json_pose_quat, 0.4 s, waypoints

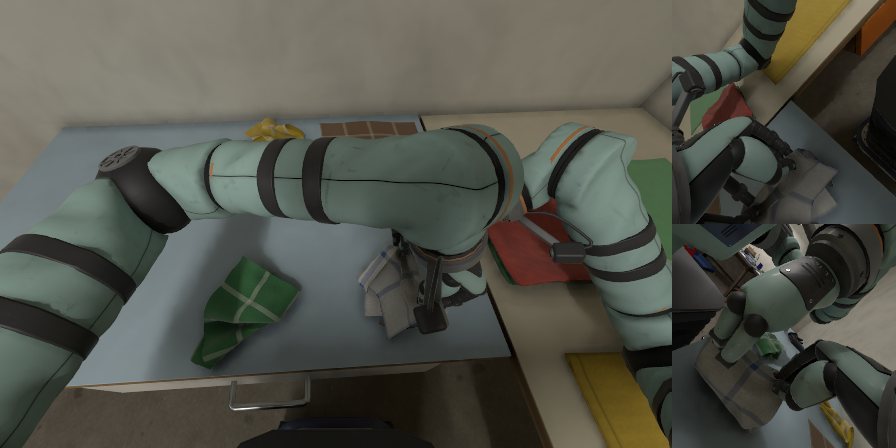R 422 -108 227, -2 31 -95, -6 95 31, 0, tips 13 38 101, 15 50 104, 3 50 104. L 349 -114 227, -2 32 -95, -5 95 32, 0, tips 12 -37 102, 17 -47 105, 3 -45 104. Base. Head 0 38. Camera 228 -2 566, 58 0 -82, 0 -100 0
{"right": {"position": [0.422, -0.108, 0.227], "rotation": [0.003, 0.031, -0.987, -0.157], "gripper": 0.000, "thumb": [0.013, 0.038, 0.101], "index": [0.015, 0.050, 0.104], "middle": [0.003, 0.050, 0.104]}, "left": {"position": [0.349, -0.114, 0.227], "rotation": [0.007, 0.029, -0.986, -0.163], "gripper": 0.000, "thumb": [0.012, -0.037, 0.102], "index": [0.017, -0.047, 0.105], "middle": [0.003, -0.045, 0.104]}, "base": [0.000, 0.000, 0.000], "head": [-0.001, 0.663]}

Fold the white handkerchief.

{"right": {"position": [0.424, -0.129, 0.213], "rotation": [0.003, 0.031, -0.988, -0.151], "thumb": [0.016, 0.059, 0.089], "index": [0.017, 0.032, 0.096], "middle": [0.004, 0.042, 0.100]}, "left": {"position": [0.350, -0.134, 0.214], "rotation": [0.007, 0.029, -0.984, -0.173], "thumb": [0.017, -0.063, 0.087], "index": [0.016, -0.027, 0.095], "middle": [0.004, -0.037, 0.100]}, "head": [0.001, 0.663]}
